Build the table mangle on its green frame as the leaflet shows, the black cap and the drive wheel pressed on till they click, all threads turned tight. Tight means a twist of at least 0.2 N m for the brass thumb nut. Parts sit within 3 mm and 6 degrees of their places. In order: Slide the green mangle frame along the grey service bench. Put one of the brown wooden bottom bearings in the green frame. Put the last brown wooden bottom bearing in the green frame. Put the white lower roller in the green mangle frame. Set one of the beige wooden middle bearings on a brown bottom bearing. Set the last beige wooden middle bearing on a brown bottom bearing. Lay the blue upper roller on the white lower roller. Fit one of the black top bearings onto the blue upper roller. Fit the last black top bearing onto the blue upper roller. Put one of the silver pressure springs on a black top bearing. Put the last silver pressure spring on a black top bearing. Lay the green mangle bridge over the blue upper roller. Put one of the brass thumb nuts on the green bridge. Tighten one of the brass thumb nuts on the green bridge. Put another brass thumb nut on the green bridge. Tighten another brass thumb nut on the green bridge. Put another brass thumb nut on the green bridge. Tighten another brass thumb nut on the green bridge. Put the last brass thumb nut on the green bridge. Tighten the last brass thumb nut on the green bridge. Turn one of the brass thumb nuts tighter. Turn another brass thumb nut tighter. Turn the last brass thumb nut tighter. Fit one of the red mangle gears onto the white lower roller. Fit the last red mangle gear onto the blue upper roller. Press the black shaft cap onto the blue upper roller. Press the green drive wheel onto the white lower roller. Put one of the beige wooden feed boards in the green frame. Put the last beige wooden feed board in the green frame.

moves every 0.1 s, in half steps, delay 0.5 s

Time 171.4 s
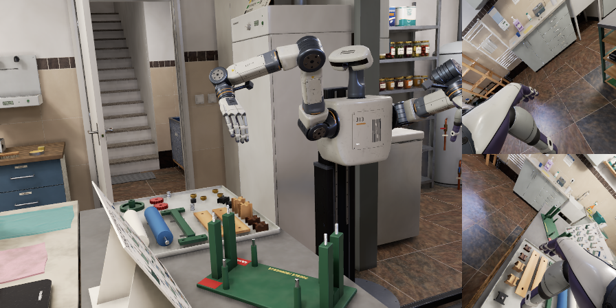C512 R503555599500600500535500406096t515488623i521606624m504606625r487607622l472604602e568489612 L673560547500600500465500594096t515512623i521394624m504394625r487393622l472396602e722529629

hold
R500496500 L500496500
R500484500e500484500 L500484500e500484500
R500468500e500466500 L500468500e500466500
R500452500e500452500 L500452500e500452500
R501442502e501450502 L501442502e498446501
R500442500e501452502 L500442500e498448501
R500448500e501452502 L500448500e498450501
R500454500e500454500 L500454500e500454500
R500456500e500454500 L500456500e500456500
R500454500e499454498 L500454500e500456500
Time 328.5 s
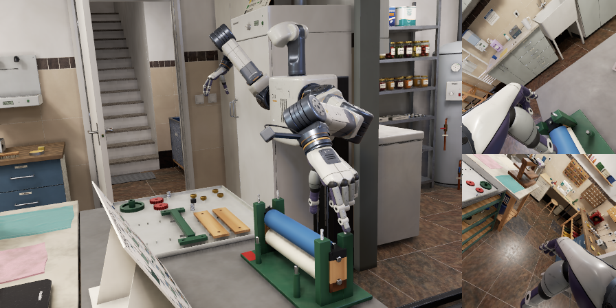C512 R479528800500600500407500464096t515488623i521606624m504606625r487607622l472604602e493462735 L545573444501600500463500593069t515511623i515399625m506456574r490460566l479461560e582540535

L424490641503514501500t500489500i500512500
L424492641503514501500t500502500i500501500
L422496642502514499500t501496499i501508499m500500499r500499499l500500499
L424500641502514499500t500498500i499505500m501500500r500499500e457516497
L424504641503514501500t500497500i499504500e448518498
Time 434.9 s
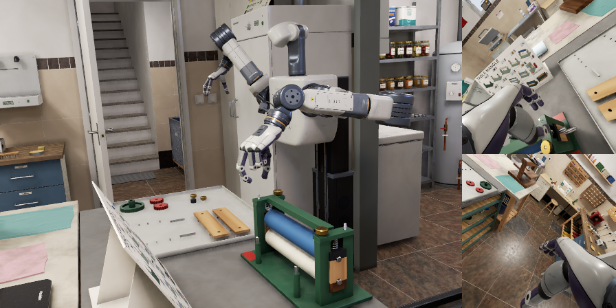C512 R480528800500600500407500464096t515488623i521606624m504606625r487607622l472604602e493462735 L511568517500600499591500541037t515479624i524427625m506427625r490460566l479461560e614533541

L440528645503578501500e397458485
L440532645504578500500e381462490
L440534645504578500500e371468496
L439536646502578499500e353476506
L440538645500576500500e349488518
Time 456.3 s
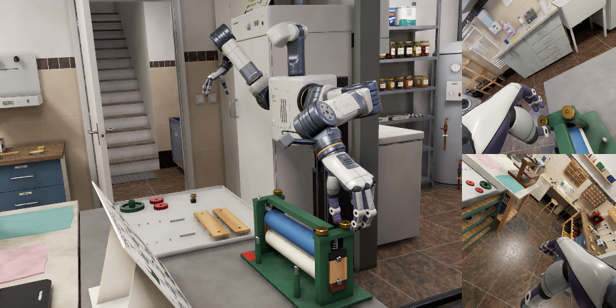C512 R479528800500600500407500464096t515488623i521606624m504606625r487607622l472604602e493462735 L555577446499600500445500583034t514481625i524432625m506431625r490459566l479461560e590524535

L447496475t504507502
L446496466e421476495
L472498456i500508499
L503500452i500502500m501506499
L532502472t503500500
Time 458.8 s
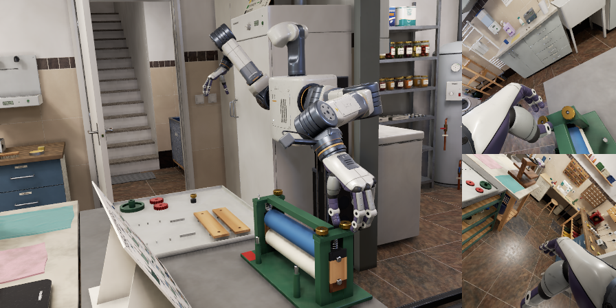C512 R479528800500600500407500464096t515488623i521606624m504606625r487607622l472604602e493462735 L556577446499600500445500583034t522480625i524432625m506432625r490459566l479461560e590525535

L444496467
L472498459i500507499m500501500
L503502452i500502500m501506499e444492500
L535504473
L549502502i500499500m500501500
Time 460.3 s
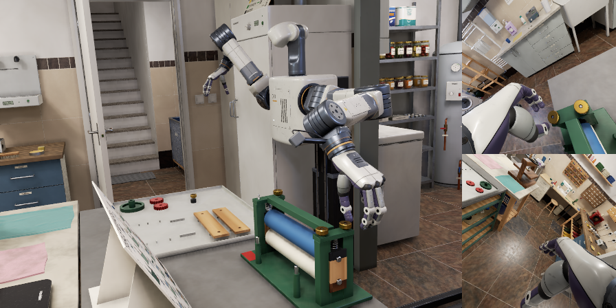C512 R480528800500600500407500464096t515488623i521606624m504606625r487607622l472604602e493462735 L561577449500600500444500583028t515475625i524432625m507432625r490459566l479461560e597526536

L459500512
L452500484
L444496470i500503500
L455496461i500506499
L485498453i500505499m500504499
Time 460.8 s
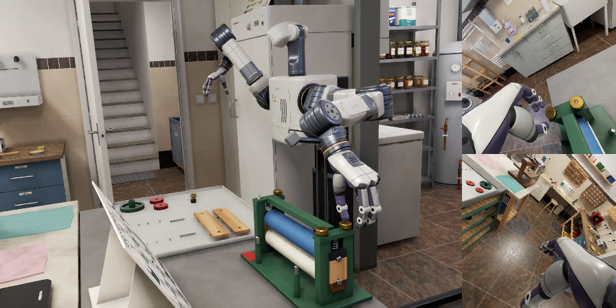C512 R479528800500600500407500464096t515488623i521606624m504606625r487607622l472604602e493462735 L558577452500600500444500583028t514475624i524432625m507431625r490459566l479461560e599527536

L521502460i500501500m500506499
L546504487m500501500
L552502514
L552502530
L541502539
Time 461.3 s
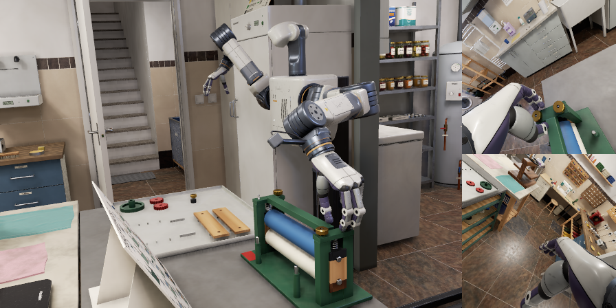C512 R479528800500600500407500464096t515488623i521606624m504606625r487607622l472604602e493462735 L549577447500600500444500583029t515475624i524432625m507429626r490459566l479461560e587524535

L514502549t490495499
L480500541t494493499
L459500512t499498500e476482498
L449500483t501500500e443478493
L443494468e422474492
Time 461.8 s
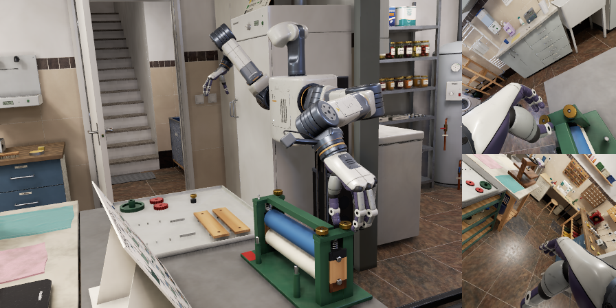C512 R479528800500600500407500464096t515488623i521606624m504606625r487607622l472604602e493462735 L557577447499600500445500583034t522481625i524432625m506432625r490459566l479461560e592525535

L455496461
L485498453i500505499
L518500460i500501500m500506499
L542504485t503499500m500502499
L552502514i500499500m500500499
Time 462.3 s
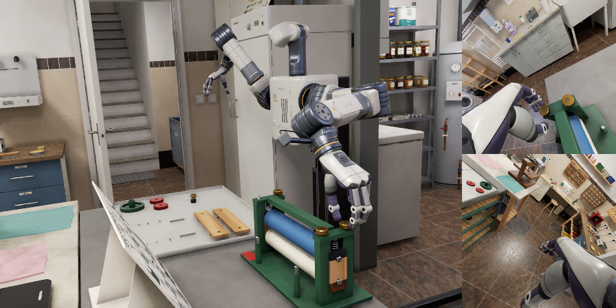C512 R480528800500600500407500464096t515488623i521606624m504606625r487607622l472604602e493462735 L553577451500600500444500583030t514474624i524427626m506431626r490459566l479461560e595525536

L552502530m500499500
L544502540
L516502548t491495499
L479500540t493493499
L456500512t499498500
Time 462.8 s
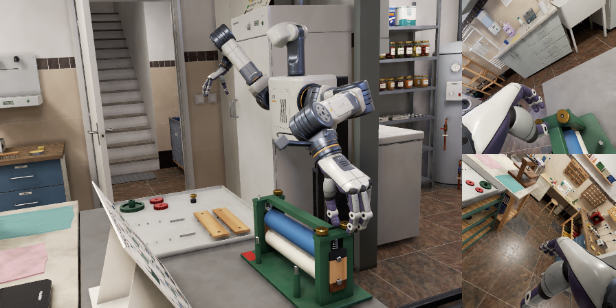C512 R479528800500600500407500464096t515488623i521606624m504606625r487607622l472604602e493462735 L553577444500600500445500583028t517476624i524432626m506433625r490459566l479461560e584524535

L449500483t501500500
L443496468
L459494473t501504500i500502499m500497500
L499494487i500501499
L527496498i500498500
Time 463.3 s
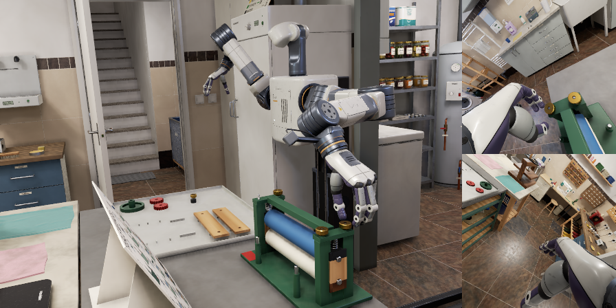C512 R480528800500600500407500464096t515488623i521606624m504606625r487607622l472604602e493462735 L557577453500600499444500583027t513474624i524431625m506431625r490459566l479461560e599527537

L532498503m500502499
hold
hold
L497502499
hold
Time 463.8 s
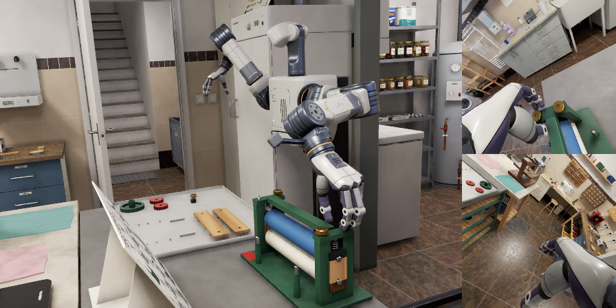C512 R479528800500600500407500464096t515488623i521606624m504606625r487607622l472604602e493462735 L551577448500600500444500583033t515477624i524430625m506427626r490459566l479461560e588524535

hold
L495466512500502500500t500502500i500498500m500498500e512490505
L486436531500506500500e523486503
L463440572500514500500e549498509
L445468612500522500500
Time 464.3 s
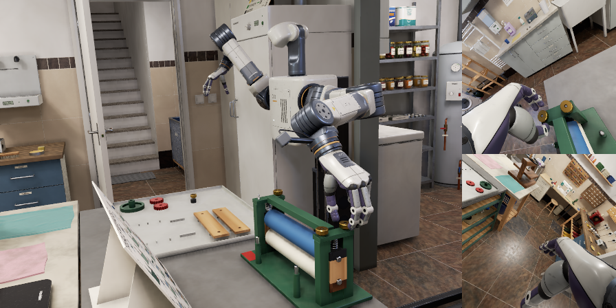C512 R479528800500600500407500464096t515488623i521606624m504606625r487607622l472604602e493462735 L554576448500600500444500583034t515477624i524429625m506429625r490459566l479461560e592525536

L429490638500526500500
L426496644500528500500
L425502647502528499500
L423504648503528501500
L422506649503528501500
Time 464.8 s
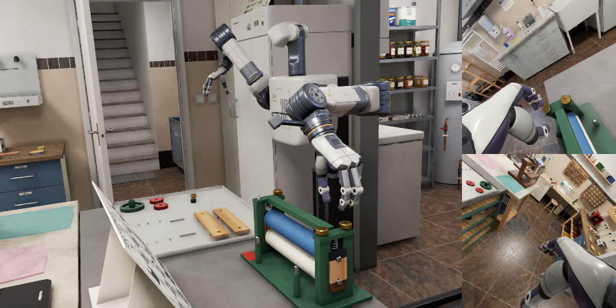C512 R479528800500600500407500464096t515488623i521606624m504606625r487607622l472604602e493462735 L549567457500600500450500586037t515479624i524427625m506427625r490459566l479461560e596524536

L423506648503528501500
L424510650502528499500e465474495
L423512648503528498500
L423512648502528499500
L423516648503528498500
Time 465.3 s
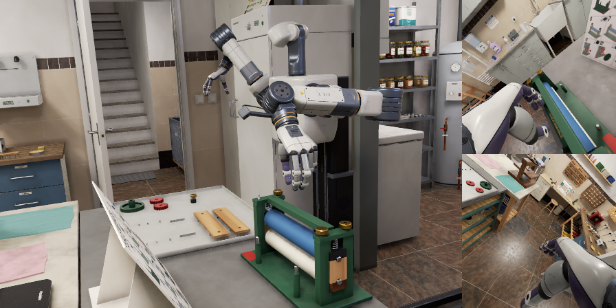C512 R479528800500600500407500464096t515488623i521606624m504606625r487607622l472604602e493462735 L532567492499600499470501596037t515479624i524427625m506427625r490459566l479461560e605528538

L424520650503530501500e407452498
L422522649503530501500
L423524651503528501500
L423524648502528499500
L423526648502528499500e358468533
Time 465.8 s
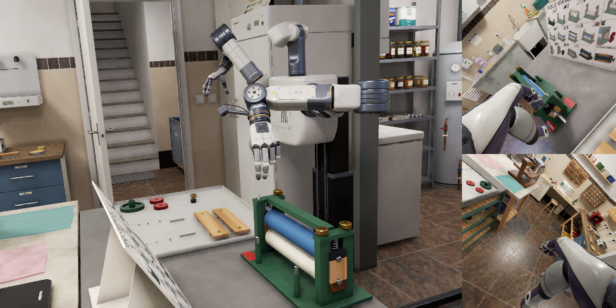C512 R479528800500600500407500464096t515488623i521606624m504606625r487607622l472604602e493462735 L514569527500600498493502600037t515479624i524427625m506427625r490459566l479461560e596523536

L425528647502528499500e356472546
L426530644502528499500e358482558
L426532644503528501500e361494571
L426534644503528501500e367504578
L428536643501528502500e375510588
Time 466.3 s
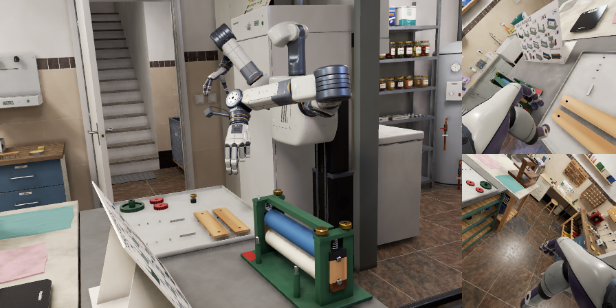C512 R479528800500600500407500464096t515488623i521606624m504606625r487607622l472604602e493462735 L496574562500600499517501599037t515479624i524427625m506427625r490459566l479461560e570512538

L428538643500528500500e383518597
L428538643500528500500e392524606
L425540642503526501500e405530608
L427544641503526501500e418534610
L437550624501524502500e433542603
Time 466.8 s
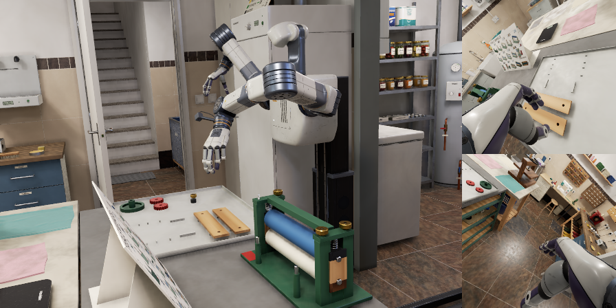C512 R479528800500600500407500464096t515488623i521606624m504606625r487607622l472604602e493462735 L478581597500600499539500592037t515479624i524427625m506427625r490459566l479461560e535509553

L449556601501520502500e450540589
L466560561501514502500e468542557
L484560525e484540528
L497544502
hold
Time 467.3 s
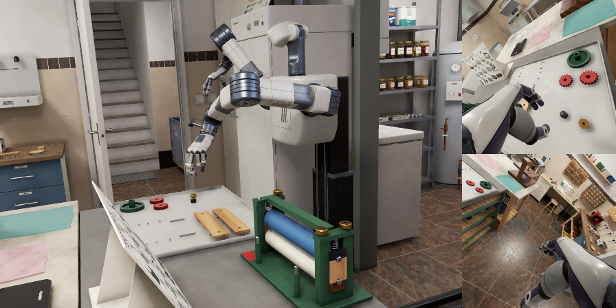C512 R479528800500600500407500464096t515488623i521606624m504606625r487607622l472604602e493462735 L461591631500600500558500582037t515479624i524427625m506427625r490459566l479461560e510514578

hold
hold
hold
L497522499
L496542498
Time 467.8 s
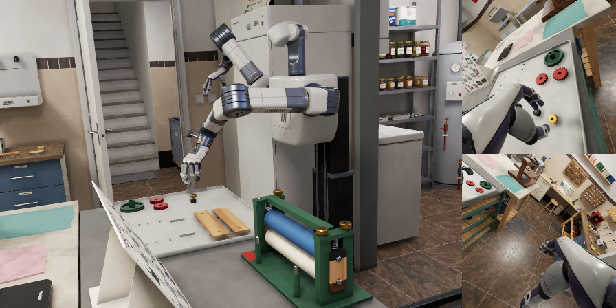C512 R479528800500600500407500464096t515488623i521606624m504606625r487607622l472604602e493462735 L456604642500600500564500577037t515479624i524427625m506427625r490459566l479461560e503524591

L497554499499498498500
L497548499
L498544501e495522512
L500538500
L500524500
